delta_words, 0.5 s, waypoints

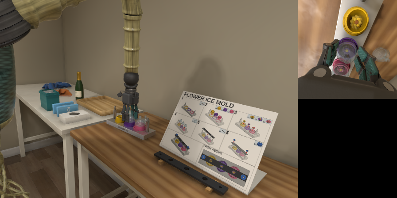R -89 377 1034, 0 100 0, 65 0 76, 56. Base. Camera 451, 1 25 97, 100 -6 0

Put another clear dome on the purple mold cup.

R right 0 tipaway 0 open 20 B500500500
